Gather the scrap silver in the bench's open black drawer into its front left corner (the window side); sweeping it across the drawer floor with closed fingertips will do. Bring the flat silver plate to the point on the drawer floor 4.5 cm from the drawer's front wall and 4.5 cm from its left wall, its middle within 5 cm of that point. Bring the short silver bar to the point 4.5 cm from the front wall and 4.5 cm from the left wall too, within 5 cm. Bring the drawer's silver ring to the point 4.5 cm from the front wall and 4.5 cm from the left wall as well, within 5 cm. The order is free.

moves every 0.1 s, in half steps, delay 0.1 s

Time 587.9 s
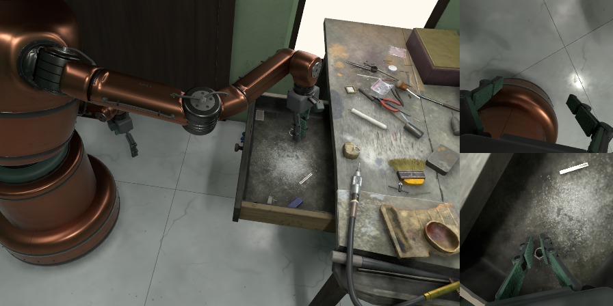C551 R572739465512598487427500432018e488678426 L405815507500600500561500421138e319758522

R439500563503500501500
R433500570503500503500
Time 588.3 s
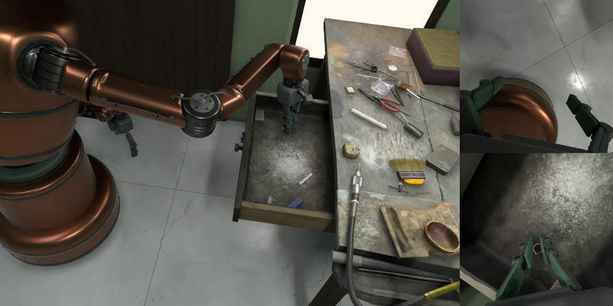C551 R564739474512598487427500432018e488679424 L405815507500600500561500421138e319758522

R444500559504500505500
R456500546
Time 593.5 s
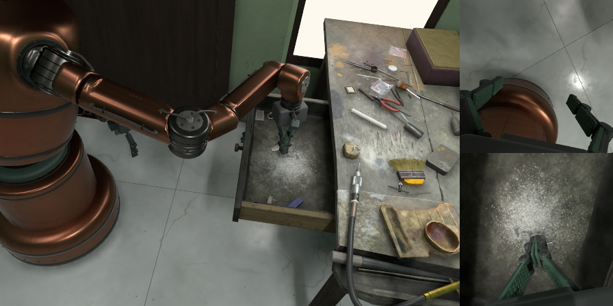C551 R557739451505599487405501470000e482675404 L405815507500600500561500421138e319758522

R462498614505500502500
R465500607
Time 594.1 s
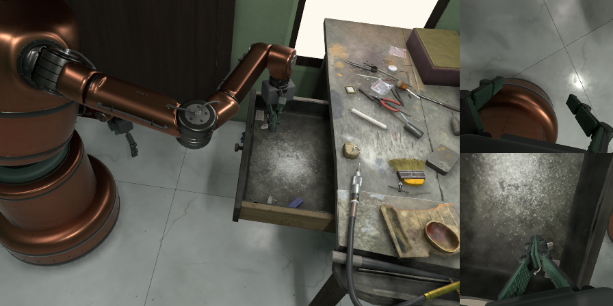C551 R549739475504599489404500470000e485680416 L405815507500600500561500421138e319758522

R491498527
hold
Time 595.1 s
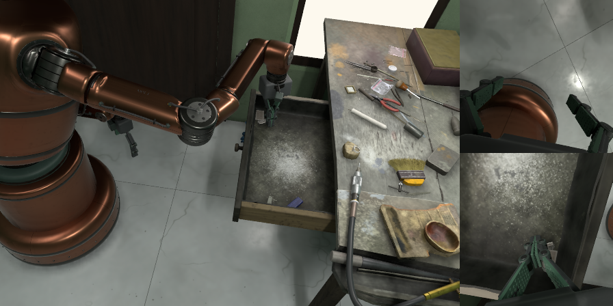C551 R548739479503599490404500471000e486681419 L405815507500600500561500421138e319758522

hold
hold
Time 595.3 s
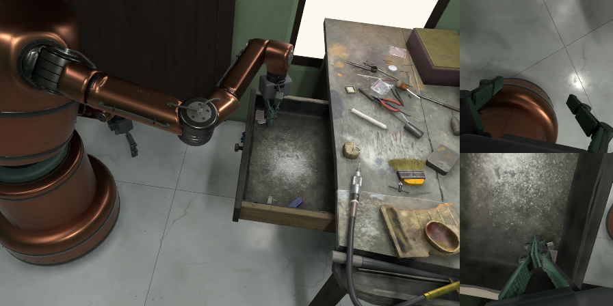C551 R548739479503599490404500471000e486681419 L405815507500600500561500421138e319758522

hold
hold
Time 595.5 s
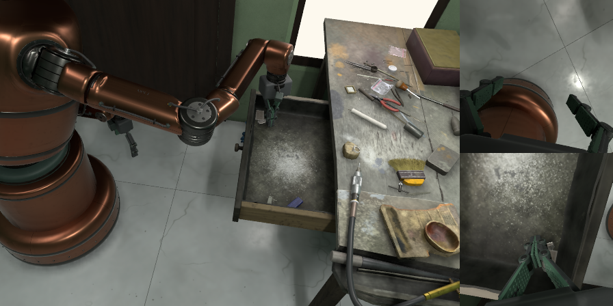C551 R548739479503599490404500471000e486681419 L405815507500600500561500421138e319758522

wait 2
R501496493e500490496
R504492483
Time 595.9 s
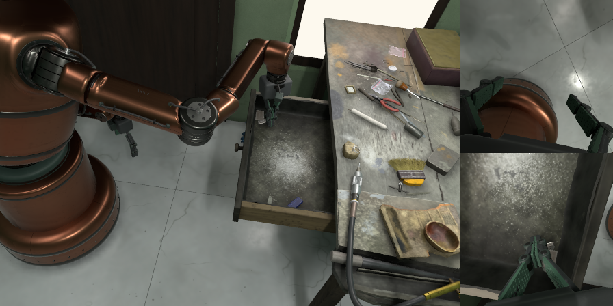C551 R548739479503599490404500471000e486681419 L405815507500600500561500421138e319758522

R508482471
R511468463
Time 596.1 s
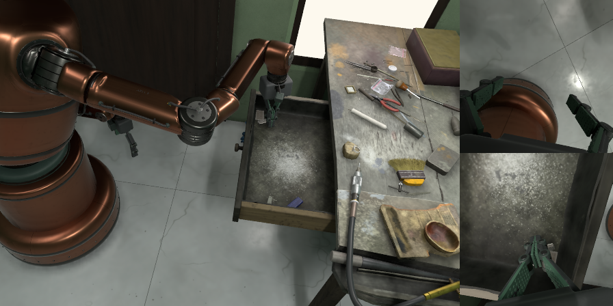C551 R548739478503599490404500471000e486680418 L405815507500600500561500421138e319758522

R511446463
R507424469500500500540
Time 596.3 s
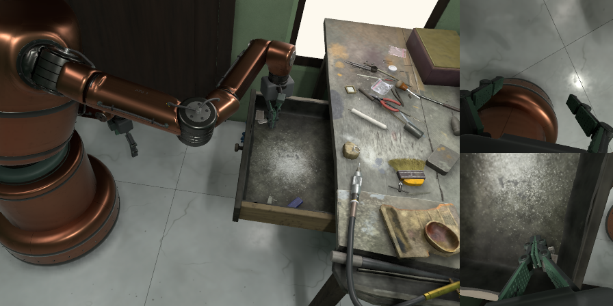C551 R549737475503599490404500471000e486679417 L405815507500600500561500421138e319758522

R501404471501500502540
R495394472503500501540
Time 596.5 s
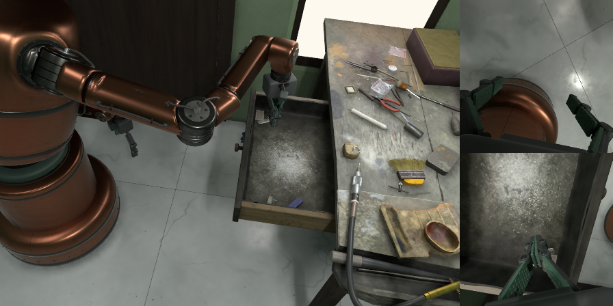C551 R550731473503599490404500471000e486676415 L405815507500600500561500421138e319758522

R487388468503500501540e495428465
R478386466505500502540e488422455
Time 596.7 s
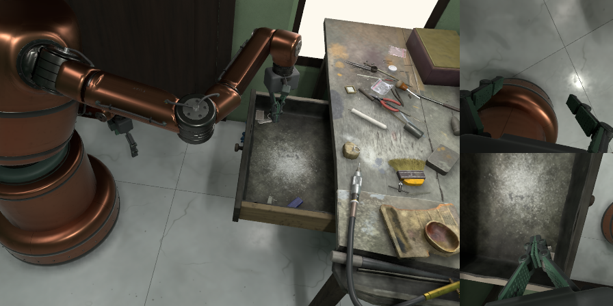C551 R549723470503600491404500471000e486673413 L405815507500600500561500421138e319758522

R467388461505500502540e483412447
R460394458508500503540e476414441
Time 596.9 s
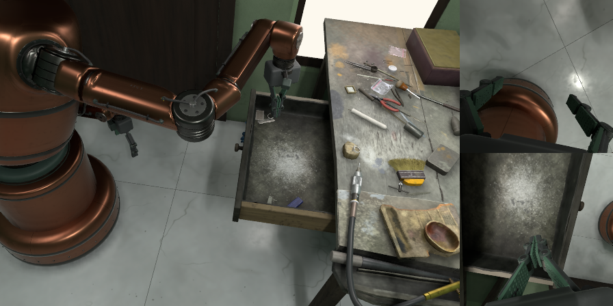C551 R548714468503600492404501470003e485667410 L405815507500600500561500421138e319758522

R450400455509500505540e467422434
R443408454510500504540
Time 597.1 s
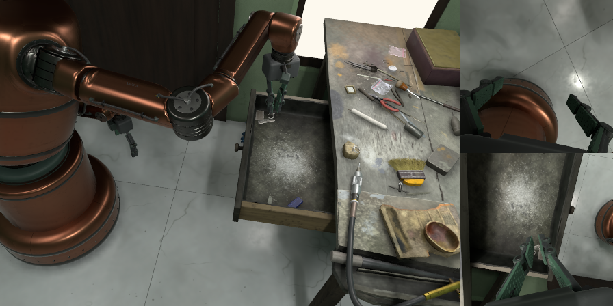C551 R545706464503600494404501470019e483660406 L405815507500600500561500421138e319758522

R444422458510500504540
R452440465508500503540
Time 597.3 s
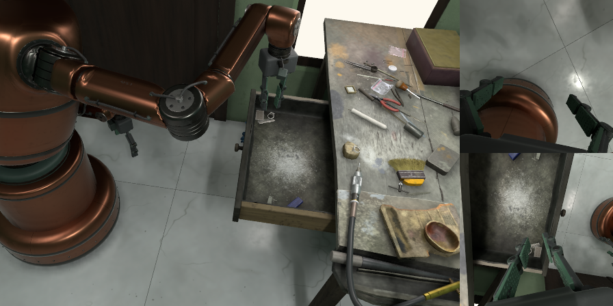C551 R540698461502600497404501470037e481654400 L405815507500600500561500421138e319758522

R468464478506500504540
R480482488501500504540
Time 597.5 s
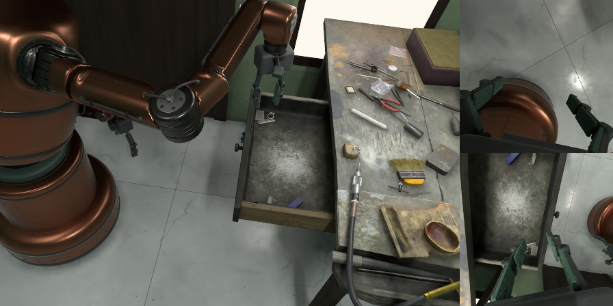C551 R536694458502600499404501470055e477650395 L405815507500600500561500421138e319758522

R491492495501500502540
R496498500501500502540
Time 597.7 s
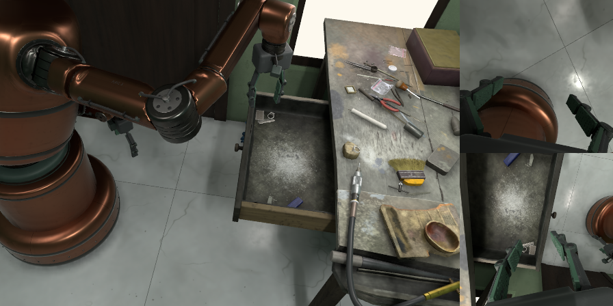C551 R535692457501600500404501470073e476648393 L405815507500600500561500421138e319758522

R498498501500500500540
R500498500500500500540
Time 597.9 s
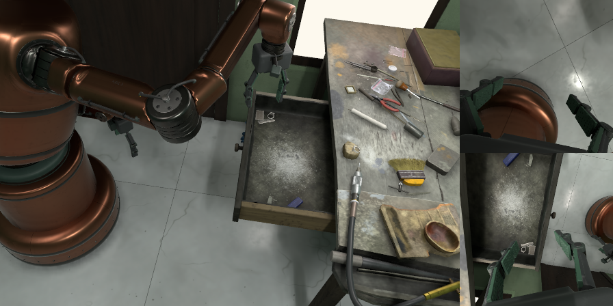C551 R535692457500600500404500470091e476648393 L405815507500600500561500421138e319758522

R500498500500500500540
R500500500500500500534
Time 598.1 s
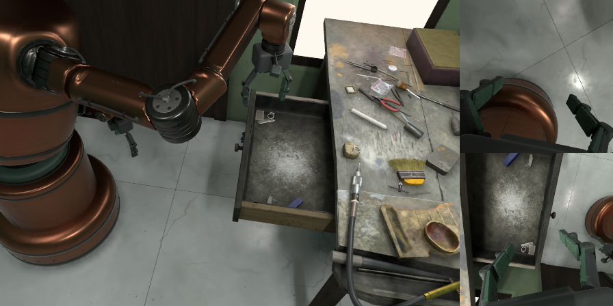C551 R535692457501600500404500470109e476648393 L405815507500600500561500421138e319758522

hold
hold
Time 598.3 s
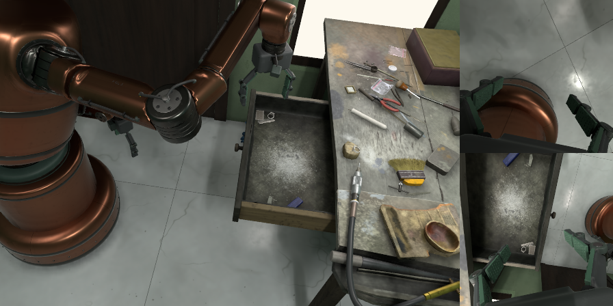C551 R535692457500600500404500470126e476648393 L405815507500600500561500421138e319758522

hold
hold
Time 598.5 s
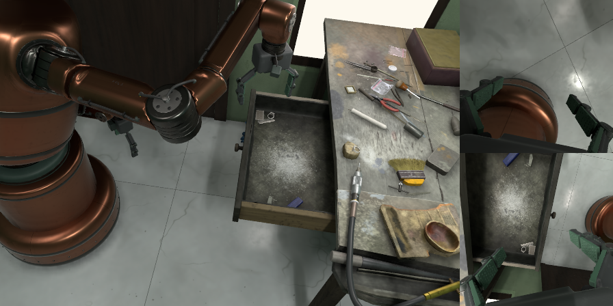C551 R535692457500600500404500470138e476648393 L405815507500600500561500421138e319758522

hold
hold
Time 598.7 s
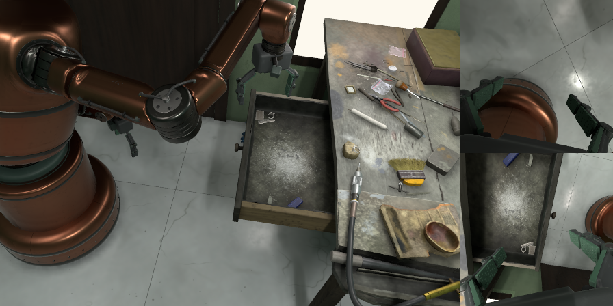C551 R535692457500600500404500470138e476648393 L405815507500600500561500421138e319758522

hold
hold
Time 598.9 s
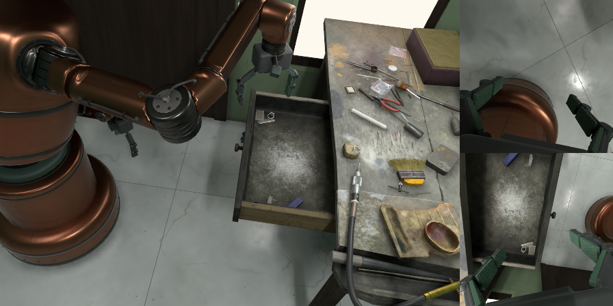C551 R535692457500600500404500470138e476648393 L405815507500600500561500421138e319758522

hold
hold
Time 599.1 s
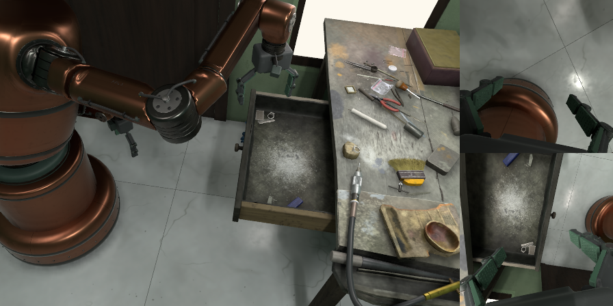C551 R535692457500600500404500470138e476648393 L405815507500600500561500421138e319758522

hold
hold
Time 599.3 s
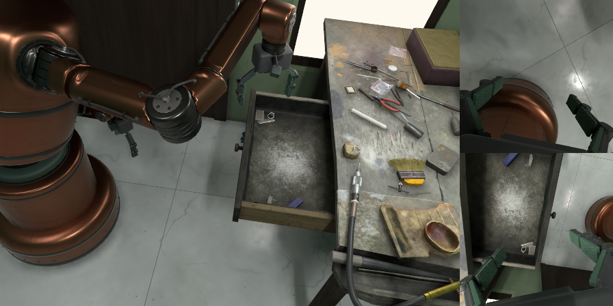C551 R535692457500600500404500470138e476648393 L405815507500600500561500421138e319758522

done
